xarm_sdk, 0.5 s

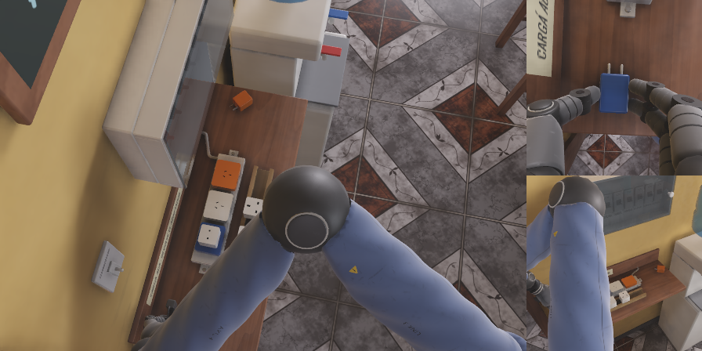R 698 25 911, 15 -31 -94, -89 -45 1, 37, tips 0 -30 176, 15 29 178, -15 29 178. Base. Camera 463 4 2210, 23 -27 -93, -78 -63 -1
arm.set_servo_cartesian([698.4, 25.1, 910.6, 179.6, -20.1, -62.8])
arm.set_gripper_position(208)
arm.move_thumb(0.0, -30.5, 176.1)
arm.move_index(15.2, 29.3, 177.5)
arm.move_middle(-15.2, 29.3, 177.9)
base.move(0.0, 0.0, 0.0)

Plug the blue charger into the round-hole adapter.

arm.set_servo_cartesian([699.7, 21.6, 936.4, 180.5, -19.8, -63.4])
arm.set_gripper_position(115)
arm.move_thumb(0.0, -2.6, 165.1)
arm.move_index(15.2, 7.2, 170.5)
arm.move_middle(-15.2, 6.1, 169.8)
